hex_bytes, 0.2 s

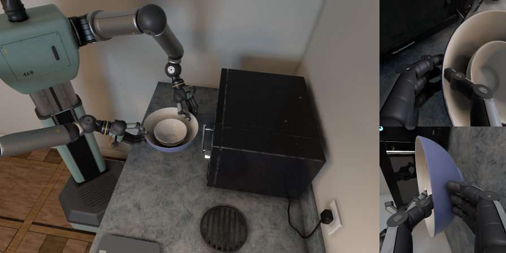R -182 827 723, 93 36 8, -35 93 -13, 17, tips 0 -16 144, 23 14 145, 0 18 147, -23 20 146. L 21 830 843, 35 75 -56, -75 -13 -65, 3, tips 0 10 144, 23 -5 146, 0 -11 147, -23 0 143. Camera 964, 2 73 69, 100 -2 0

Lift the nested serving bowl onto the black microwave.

80A7A27D2800800800FD680080080080080080080080080080080080083381A7B0800800800FFF800800800800800800800800800800800800
